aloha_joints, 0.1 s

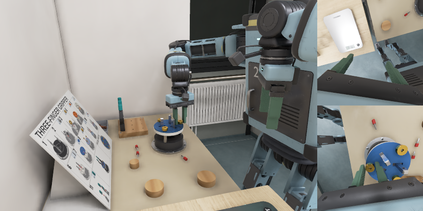R joints 91 50 -101 123 -101 80 158, 347 -209 111, 0 0 -100, 100 10 0, 29. L joints 98 50 -74 134 -78 102 -129, 290 194 282, 0 0 -100, -57 -82 0, 94. Torso joints 519. Base. Camera 663 553 473, -26 -91 -33, -96 29 -4
[1.709, 0.880, -1.292, 2.346, -1.358, 1.772, -2.257, 0.86, 1.589, 0.881, -1.755, 2.143, -1.768, 1.388, 2.761, 0.27, 0.519, 0.000, 0.000, 0.000]

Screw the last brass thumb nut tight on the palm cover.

[1.709, 0.880, -1.292, 2.347, -1.357, 1.772, -2.256, 0.86, 1.592, 0.881, -1.758, 2.146, -1.768, 1.387, 2.477, 0.35, 0.519, 0.000, 0.000, 0.000]
